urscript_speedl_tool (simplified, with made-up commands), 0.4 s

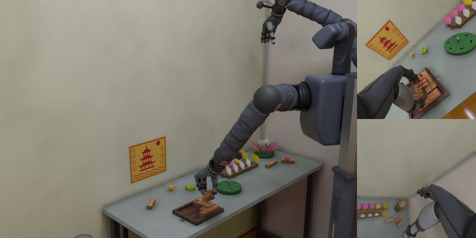R 437 129 1933, 0 100 0, -20 0 98, 96, tips 15 -12 123, 21 106 124, 4 106 125, -13 107 122, -28 104 102. L 111 713 1479, 0 100 0, 59 0 -81, 42, tips 15 -16 124, 24 -73 125, 6 -73 125, -10 -43 56, -22 -42 51. Base. Camera 1509, 0 26 97, 100 2 0

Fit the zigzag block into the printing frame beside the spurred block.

right: speedl(in_tool([0.000, 0.000, 0.000, 0.00, 0.00, 0.00]), a=5)
right: rq_move(0)
right: set_thumb([0.000, 0.000, 0.000])
right: set_index([0.000, 0.000, 0.000])
right: set_middle([0.000, 0.000, 0.000])
right: set_ring([0.000, 0.000, 0.000])
right: set_little([0.000, 0.000, 0.000])
left: speedl(in_tool([-0.157, 0.012, 0.068, 0.00, 0.01, -0.22]), a=5)
left: rq_move(183)
left: set_thumb([0.000, 0.000, 0.000])
left: set_index([0.000, 0.000, 0.000])
left: set_middle([0.000, 0.000, 0.000])
left: set_ring([0.000, 0.000, 0.000])
left: set_little([0.000, 0.000, 0.000])
set_base([0.000, 0.000, 0.000])
